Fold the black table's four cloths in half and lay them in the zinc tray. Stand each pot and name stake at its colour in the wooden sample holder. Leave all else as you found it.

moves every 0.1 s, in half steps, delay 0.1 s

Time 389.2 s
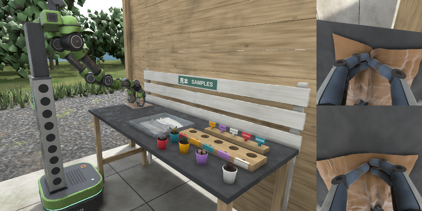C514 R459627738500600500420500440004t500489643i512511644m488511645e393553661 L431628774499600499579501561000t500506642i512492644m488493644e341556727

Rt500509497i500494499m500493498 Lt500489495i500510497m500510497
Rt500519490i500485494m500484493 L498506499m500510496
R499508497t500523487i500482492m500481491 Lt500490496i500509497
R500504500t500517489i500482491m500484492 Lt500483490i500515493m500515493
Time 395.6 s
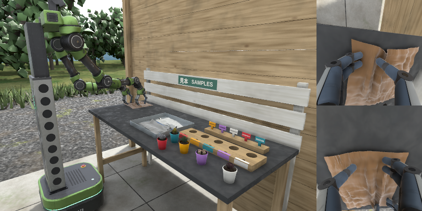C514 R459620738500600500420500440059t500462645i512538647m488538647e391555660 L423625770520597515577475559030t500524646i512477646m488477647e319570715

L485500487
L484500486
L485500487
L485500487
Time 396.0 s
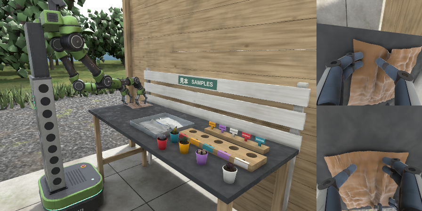C514 R459620738500600500420500440059t500462645i512538647m488538647e391555660 L421625768520597515577475559029t500524646i512478646m488478646e317571714

L485500487
L486498485i500498501m500498501
L486498485
L485498487m500497501
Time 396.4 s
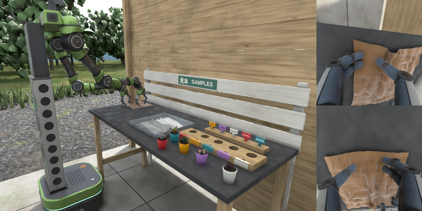C514 R459620738500600500420500440059t500462645i512538647m488538647e391555660 L418625766520597515577475559029t500524646i512478646m488478646e314572712

L485500487i500498501
L485500487
L485500487
L489500490i500497501
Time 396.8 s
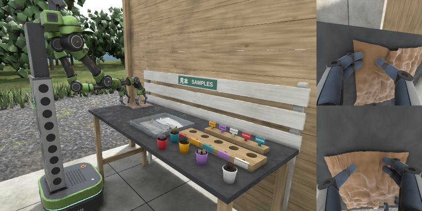C514 R459620738500600500420500440059t500462645i512538647m488538647e391555660 L416625764520597515577475559029t500524646i512478647m488478647e312573711

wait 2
Lm500497501
Li500496500m500497500
Lm500496500
L499496497499500502500t500508500i500488500m500488500
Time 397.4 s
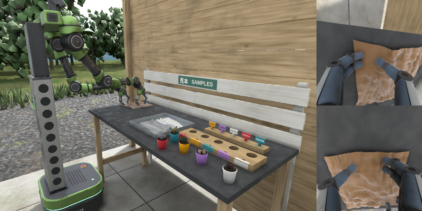C514 R459620738500600500420500440059t500462645i512538647m488538647e391555660 L415625763520597515577475559029t500524646i512478646m488478646e311573710

L501488498t500511500i500482500m500482500
L503478499497500501500t500510500i500481500m500482500
L504472501497500501500i500486500m500486500
L507470504497500503500i500498500m500498500
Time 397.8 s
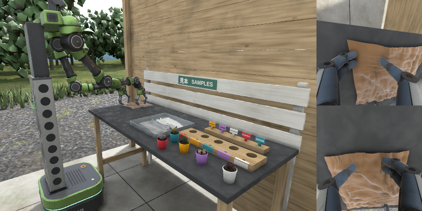C514 R459620738500600500420500440059t500462645i512538647m488538647e391555660 L415624763519597514577477559056t500534646i512461646m488461646e311573711

L511472506496500505500i500505500m500505500
L518478510496500507500i500507500m500507500
L524486516495500509500
L528492522492500510500i500503500
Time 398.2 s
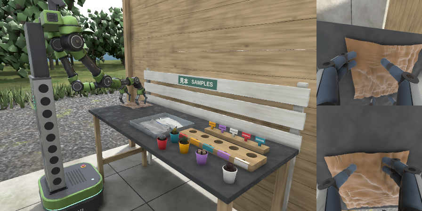C514 R459620738500600500420500440059t500462645i512538647m488538647e391555660 L417620764516598512578480559054t500535646i512464646m488464646e315572712

L530494523492500510500
L532494523492498510500
L530494523492500510500
L531494521492500510500
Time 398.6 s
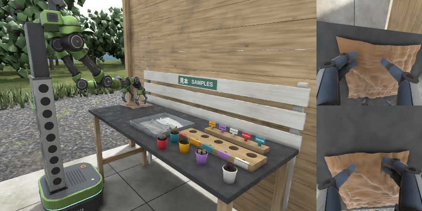C514 R459620738500600500420500440059t500462645i512538647m488538647e391555660 L423619768509599507579488561053t500535646i512465647m488465646e323568717

L529496520493500508500
L529496520493500508500
L527496520493500508500
L525494519493500508500
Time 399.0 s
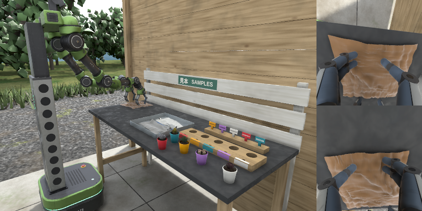C514 R459620738500600500420500440059t500462645i512538647m488538647e391555660 L428619772504600503579495561053t500535646i512465647m488465646e332563722

L520496515496500507500
L515496511496500505500
hold
hold
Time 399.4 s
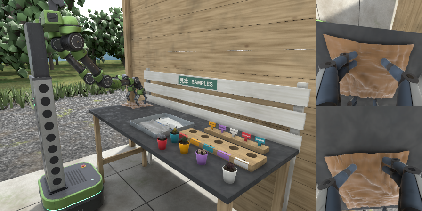C514 R459620738500600500420500440059t500462645i512538647m488538647e391555660 L432618774500600500579500561053t500535646i512465647m488465646e339558726

L498498499
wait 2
L499504497t500502500i500499500m500499500
L499510497
L497516495
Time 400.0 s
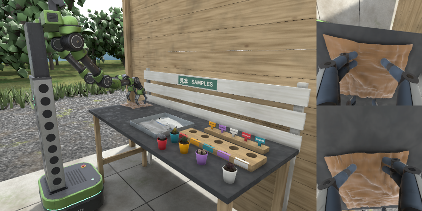C514 R459620738500600500420500440059t500462645i512538647m488538647e391555660 L432618775500600499579501561053t500536646i512465647m488465646e340557726

L497518495i500499500
L496520494503500499500
L497522497
L497520497
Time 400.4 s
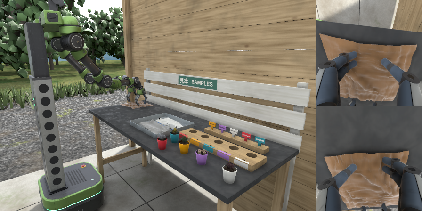C514 R459620738500600500420500440059t500462645i512538647m488538647e391555660 L432622774500600500579500561055t500537646i512464646m488464646e340557726

L497518497
hold
hold
hold
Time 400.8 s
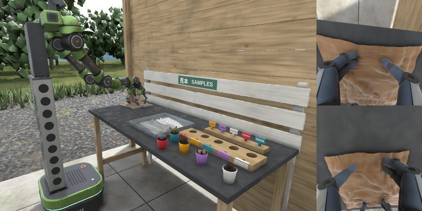C514 R459620738500600500420500440059t500462645i512538647m488538647e391555660 L431625774500600500579500561055t500537646i512464646m488464646e340557726

hold
L498500499
L498506499
L498510499
L499512497
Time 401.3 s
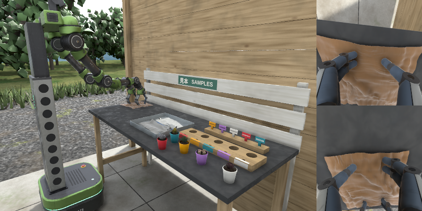C514 R459620738500600500420500440059t500462645i512538647m488538647e391555660 L431626774500600500579500561055t500537646i512464646m488464646e340557726

L499512497
L499510497
hold
L499508497
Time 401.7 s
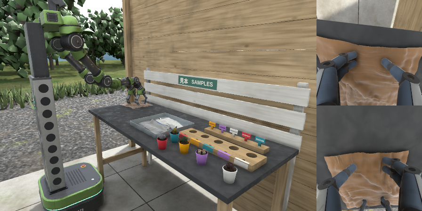C514 R459620738500600500420500440059t500462645i512538647m488538647e391555660 L431627774500600500579500561056t500537646i512464646m488464646e340557726

L499506497
Lm500500501
hold
L497504497i500501501
hold
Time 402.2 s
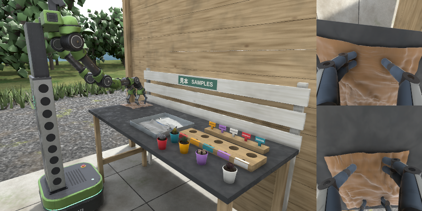C514 R459620738500600500420500440059t500462645i512538647m488538647e391555660 L432627774500600500579500561056t500537646i512464646m488464646e341556726

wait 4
L497506497497500501500
hold
L499506497497500503500
hold
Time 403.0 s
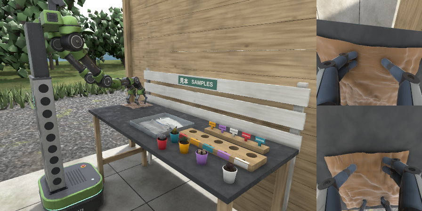C514 R459620738500600500420500440059t500462645i512538647m488538647e391555660 L431627774499600499580501561055t500537646i512464647m488464647e341556726

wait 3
Li500501500
hold
hold
L497506497t500502500
hold
hold
Li500501500
hold
Lt500497500i500504499m500503499
Lt500488498i500510498m500510498
Lt500480496i500516497m500516497
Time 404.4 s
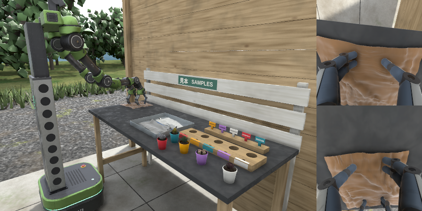C514 R459620738500600500420500440059t500462645i512538647m488538647e391555660 L432627774498600499579502561054t500536645i512465646m488465647e342556727

Lt500479495i500515497m500516497
L495504496499500502500t500483496i500514498m500514498
Lt500493499i500510499m500508499
L498504499t500500502i500506501m500503501
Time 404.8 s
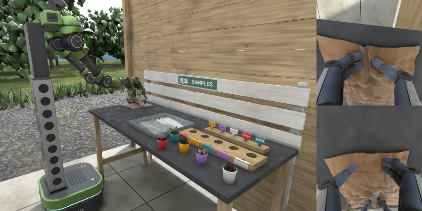C514 R459620738500600500420500440059t500462645i512538647m488538647e391555660 L431627774498600498579503561016t500514640i512480644m488483644e342556727

Lt500503503i500503501
Lt500504503i500502501m500499502
L498506499i500501501m500499501
Lt500504502i500500501m500498501
Lt500508502i500497501m500494501
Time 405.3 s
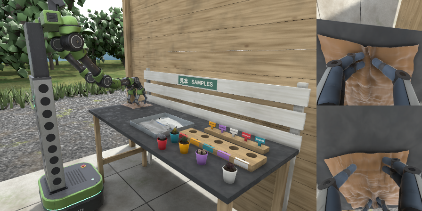C514 R459620738500600500420500440059t500462645i512538647m488538647e391555660 L431627774497600499579503561016t500515643i512481645m488483645e342555727

L498506499t500513502i500493501m500490501
Lt500514502i500492501m500489501
Lt500514503i500491502m500490502
L496504499t500514503i500491502m500491502
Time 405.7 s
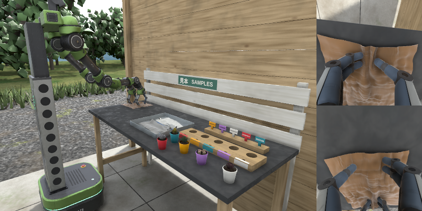C514 R459620738500600500420500440059t500462645i512538647m488538647e391555660 L432627774498600499579503561027t500521643i512477645m488476645e342555727

Lt500514503i500491502
Lt500514502m500493501
L496508499t500501501i500501500m500501500
Lt500494500i500507499m500507499
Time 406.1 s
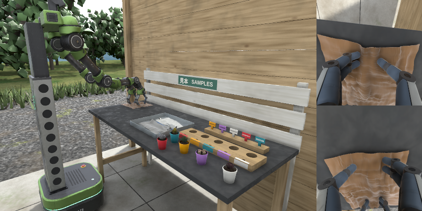C514 R459620738500600500420500440059t500462645i512538647m488538647e391555660 L432627774498600499579502561040t500528645i512471647m488470647e342556727

Lt500486497i500513497m500513497
L496506499t500479493i500518495m500517495
L493506496t500477491i500517495m500517495
Lt500486495i500511497m500511497
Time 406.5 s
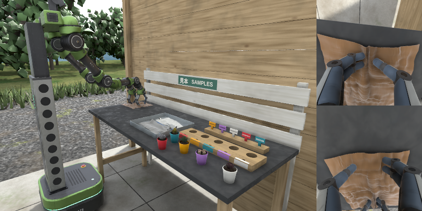C514 R459620738500600500420500440059t500462645i512538647m488538647e391555660 L432628774498600499579502561011t500513641i512485643m488484643e342555727

L497502497t500497500i500504500m500504500
Lt500503504i500500502m500500502
L498504499t500505504i500498502m500498502
Lt500505503i500498502m500497502
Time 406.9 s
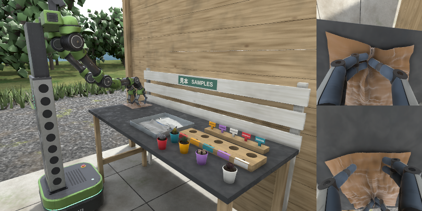C514 R459620738500600500420500440059t500462645i512538647m488538647e391555660 L431628774498600499579503561001t500508641i512490643m488490643e342556727

L498506499t500504502i500497502m500497502
Lt500505503m500496503
Li500496502m500496502
Lt500507502i500495502m500495502
Lt500509503i500494503m500493503
L497506497t500510503i500493502
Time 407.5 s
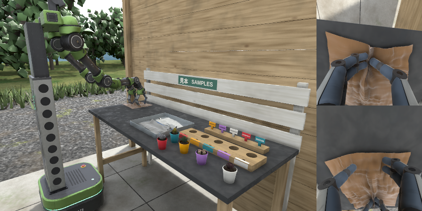C514 R459620738500600500420500440059t500462645i512538647m488538647e391555660 L432627774498600499579503561003t500510642i512489644m488489644e342555727

Lt500510503i500492503m500492503
L495506496t500510503i500492503m500491503
Lt500503502i500497502m500497502
Lt500497500i500502500m500502500
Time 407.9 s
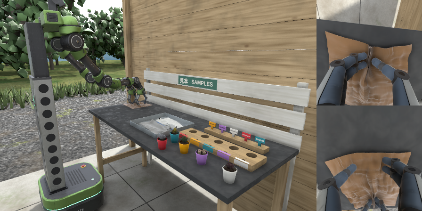C514 R459620738500600500420500440059t500462645i512538647m488538647e391555660 L432627774498600499579502561012t500515644i512486645m488486645e342555727

L495506496t500491497i500506498m500507498
Lt500489496i500508497m500508497
Lt500484493i500512495m500513495
Lt500487493i500512495m500513495
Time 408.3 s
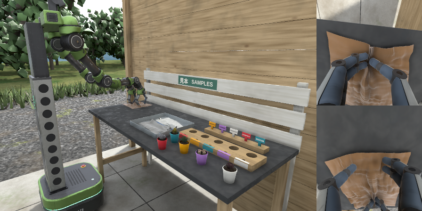C514 R459620738500600500420500440059t500462645i512538647m488538647e391555660 L431627774498600498579503561000t500507642i512490644m488490644e342556727

Lt500482490i500516493m500518493
L499504502t500481489i500518493m500519492
Li500518492
Lt500480488
Li500519492
L498506499
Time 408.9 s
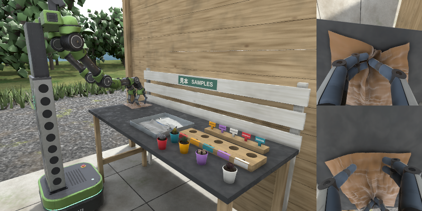C514 R459620738500600500420500440059t500462645i512538647m488538647e391555660 L431627774497600498579503561000t500507641i512490644m488492644e342555727

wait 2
R499502502t500502500i500498500m500498500
R499508504499500502500t500507499i500495499m500495499
R498512506t500503500i500498500m500498500
R498514506497500503500t500499500
R498516506
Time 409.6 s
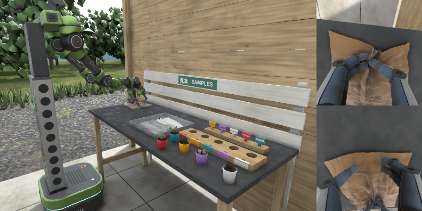C514 R459621738500600500420499440052t500466645i512535646m488534646e392554661 L431627774497600499579503561000t500507641i512490644m488492644e342555727

R498514506i500501500m500501500
R498514506499500502500
R499512504499500502500
hold
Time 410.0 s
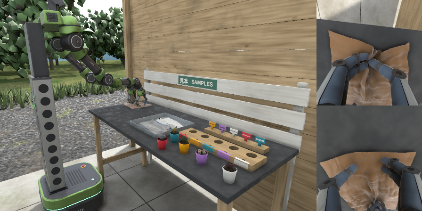C514 R459624739498600498420498440056t500463645i512536646m488536647e393552663 L431627774497600499579503561000t500507641i512490644m488492644e342555727

hold
hold
hold
R498502499
R498508499
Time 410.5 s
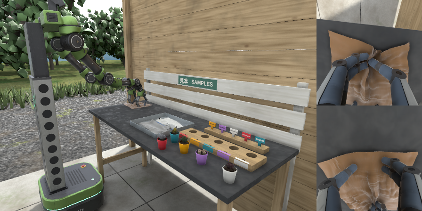C514 R459625740498600498420497440056t500463645i512536646m488536647e394551663 L431627774497600499579503561000t500507641i512490644m488492644e342555727

R498512499
R500512500
R500512500
R498512499
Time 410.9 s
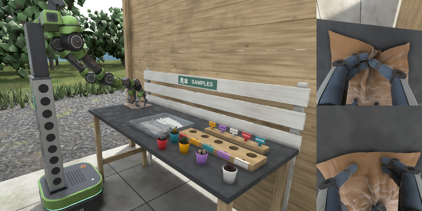C514 R459627740498600498420497440055t500464645i512536646m488536647e394550664 L431627774497600499579503561000t500507641i512490644m488492644e342555727

hold
R497508497t500498501
Rt500497501
hold
Rt500497501
Rt500496501
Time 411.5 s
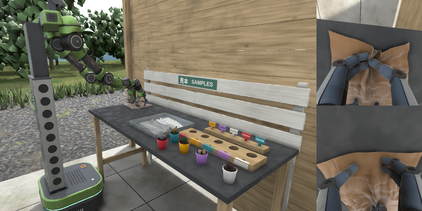C514 R459627740499600499420498440055t500465645i512536646m488536647e394550664 L431627774497600499579503561000t500507641i512490644m488492644e342555727

hold
R497506497
Rt500495502
hold
hold
Rt500495501
Rt500494500
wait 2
Rt500494501
R499506497500500500500
hold
R499506497501500498500t500493500
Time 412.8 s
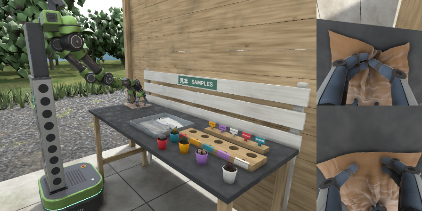C514 R459627740499600499420498440055t500464646i512536646m488536647e394551664 L431627774497600499579503561000t500507641i512490644m488492644e342555727

hold
hold
R498506499
Rt500502500i500498500m500498500
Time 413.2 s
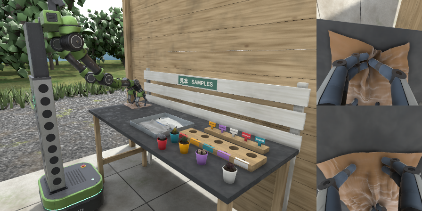C514 R459627740500600499420500440059t500460646i512536646m488536646e393551663 L431627774497600499579503561000t500507641i512490644m488492644e342555727

Rt500509499i500494499m500494499
Rt500515498i500490499m500490499
Rt500515498i500489499m500489499
Rm500491499
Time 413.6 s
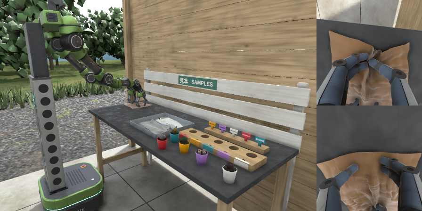C514 R459627740500600499420499440047t500468645i512531646m488533646e393551663 L431627774497600499579503561000t500507641i512490644m488492644e342555727

Rt500504500i500495500
Rm500492500
Rt500499501m500494500
Rt500498501
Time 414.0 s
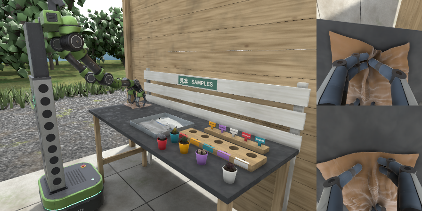C514 R458627740499600499420499440036t500475644i512526646m488529646e393551663 L431627774497600499579503561000t500507641i512490644m488492644e342555727

Ri500499501m500496500
Rt500497501
R501506498t500498501i500499500m500495500
Rt500503499i500495499m500492499
Rt500508498i500491498m500488498
Rt500509498
Rt500509497i500492498m500486497
Rt500512496i500490498m500481496
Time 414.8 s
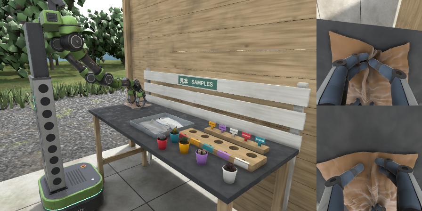C514 R458627740499600499420499440026t500480643i512520645m488527646e393551663 L431627774498600499579503561000t500507641i512490644m488492644e342555727

Rt500495503i500503502m500502501
Rt500497503i500502502m500501501
Rt500494504i500506503m500502502
R498506499t500501501i500500501m500498501
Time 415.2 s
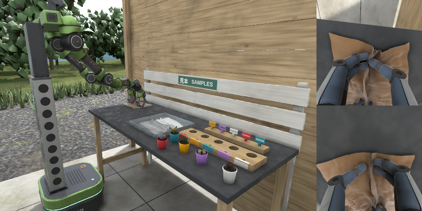C514 R459627740500600499420499440017t500484643i512516645m488519645e393551663 L431627774497600499579503561000t500507641i512490644m488492644e342555727

Rt500508497i500493498m500491498
Rt500513494i500489496m500487496
Rt500513494i500489496m500487496
Rt500512494i500489496m500485495
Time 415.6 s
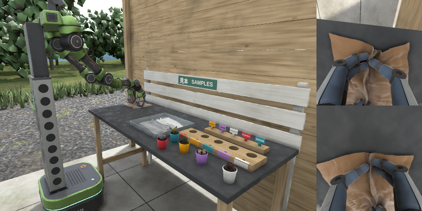C514 R458628740499600499420499440002t500493640i512509643m488515644e393551663 L431627774497600499579503561000t500507641i512490644m488492644e342555727

Rt500510496i500490497m500488496
R501504498t500512494i500487496m500487496
hold
Rt500511495i500488496m500489496
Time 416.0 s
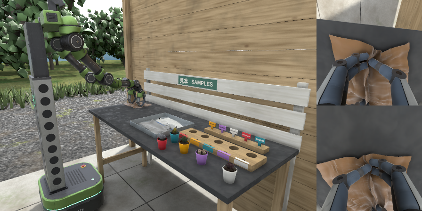C514 R458628740500600499420499440000t500496639i512508643m488509643e393551663 L431627774497600499579503561000t500507641i512491644m488492644e342555727

Rt500512494i500487495m500488495
Rt500516491i500484493m500484493
Rt500517491
Rt500517490i500483492
Rm500483492
Rt500517490i500482492
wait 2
R500498500
R501496498502498501500
R501494498t500510495i500489496m500489496
R500490500t500496502i500501500m500500501
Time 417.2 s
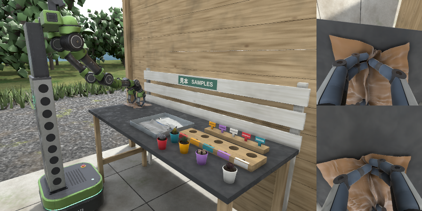C514 R459627740499600500420499440000t500497640i512507644m488508644e393551663 L431627774497600498579503561000t500507641i512490644m488492644e342555727

R505488504t500478505i500517503m500516503
R508488507497500501500t500475505i500520502m500519502
R514492509
R513494511t500492501i500508500m500508500
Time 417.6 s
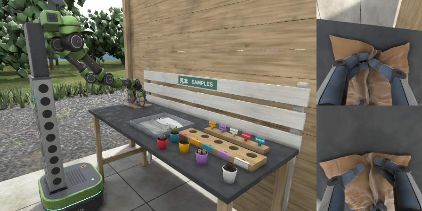C514 R460626741499600499420499440028t500477645i512522646m488522646e394551663 L431627774497600499579503561000t500507641i512490644m488492644e342555727

R510500508i500502500m500502500
hold
R502502501t500501500
hold
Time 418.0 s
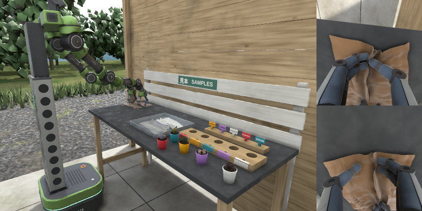C514 R461626742499600499420498440037t500472646i512526646m488526646e396547666 L431627774497600499579503561000t500507641i512490644m488492644e342555727

hold
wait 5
R500500500
hold
hold
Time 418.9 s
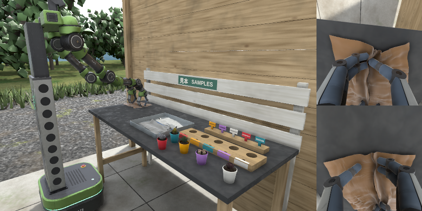C514 R462626742499600499420498440036t500473646i512526646m488526646e397547667 L431627774497600499579503561000t500507641i512490644m488492644e342555727

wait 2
R498502499
R498506499
R498512499
R498514499
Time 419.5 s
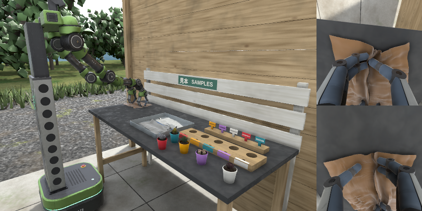C514 R462626742499600499420498440036t500473646i512526646m488526646e397546667 L431627774497600499579503561000t500507641i512490644m488492644e342555727

R497514497
R495512496499500502500t500498500
R495510496
Rt500498501
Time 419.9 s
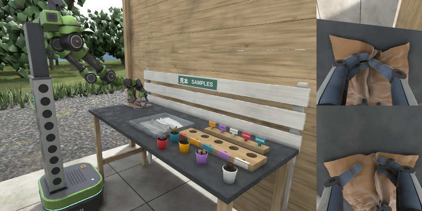C514 R462627743499600499420499440035t500474645i512527646m488526646e397545668 L431627774498600499579503561000t500507641i512491644m488492644e342555727

R497508497t500498501
hold
R495506496t500497501
Ri500499501
Rt500497502
R497508497t500497502 Lm500518491
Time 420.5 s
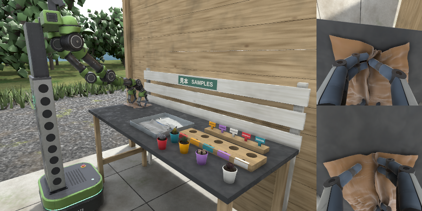C514 R462627743499600499420499440035t500474645i512526647m488526646e397545667 L431627774497600499579503561000t500507641i512491644m488492644e342555727

hold
Rt500496501
Ri500499500
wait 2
R497508497t500495501
Ri500499499
R497506497t500502500i500496499m500498500
Rt500511497i500491498m500492499
Rt500519493i500486496m500487496
